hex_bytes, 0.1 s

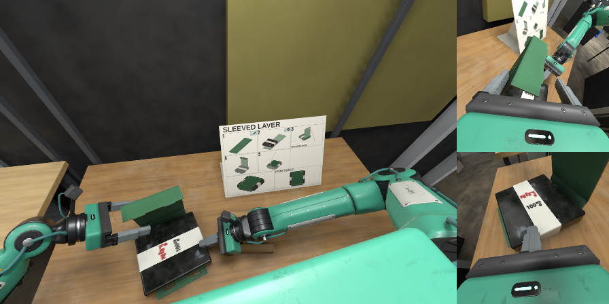R -80 680 209, -85 52 -11, -13 0 99, 0. L -239 514 228, 79 46 41, 56 -26 -79, 100. Base. Camera 737, 0 74 67, 100 0 0

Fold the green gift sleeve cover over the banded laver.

800800800800800800FF776D8DA8217F07CF8E8185800800800
